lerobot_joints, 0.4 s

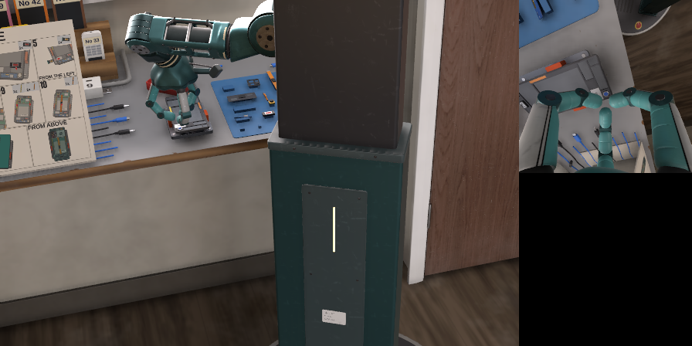R joints -94 23 70 -38 -108 -72, 120 400 47, 0 0 -100, -93 36 0, 13, tips 0 -14 136, 13 7 137, -13 7 137. Torso joints 821. Base. Camera -1395 -237 979, 80 24 -55, 26 -96 -5
{"j1.pos": -93.6, "j2.pos": 22.6, "j3.pos": 69.8, "j4.pos": -37.9, "j5.pos": -107.6, "j6.pos": -71.9, "grip.pos": 9, "thumb_x.pos": 0.0, "thumb_y.pos": -14.3, "thumb_z.pos": 136.1, "index_x.pos": 12.9, "index_y.pos": 7.5, "index_z.pos": 136.5, "middle_x.pos": -13.0, "middle_y.pos": 7.5, "middle_z.pos": 137.0, "t1.pos": 821.4, "forward.pos": 0.0, "left.pos": 0.0, "turn_left.pos": 0.0}

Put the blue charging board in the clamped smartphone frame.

{"j1.pos": -87.6, "j2.pos": 19.3, "j3.pos": 75.8, "j4.pos": -34.2, "j5.pos": -109.6, "j6.pos": -75.3, "grip.pos": 9, "thumb_x.pos": 0.0, "thumb_y.pos": -14.9, "thumb_z.pos": 136.1, "index_x.pos": 12.6, "index_y.pos": 7.8, "index_z.pos": 136.5, "middle_x.pos": -13.2, "middle_y.pos": 7.7, "middle_z.pos": 136.6, "t1.pos": 821.3, "forward.pos": 0.0, "left.pos": 0.0, "turn_left.pos": 0.0}
